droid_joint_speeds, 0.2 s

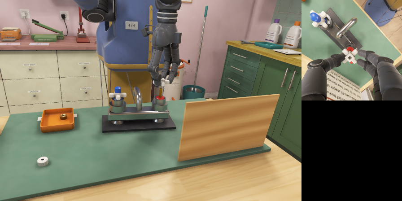R joints 127 22 -120 109 -64 29 43, 707 -44 179, -2 2 -100, -66 75 3, 32, tips 0 -29 176, 15 26 178, -15 26 177. Torso joints 621. Base. Camera 1365 -271 410, -88 26 -41, 25 97 6

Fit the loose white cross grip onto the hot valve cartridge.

[-0.01, 0.00, 0.00, 0.01, 0.00, -0.02, 0.01, 0.88, 0.000, 0.000, 0.000, 0.000, 0.000, 0.000, 0.000, 0.000, 0.000, 0.000, 0.000, 0.000, 0.00]
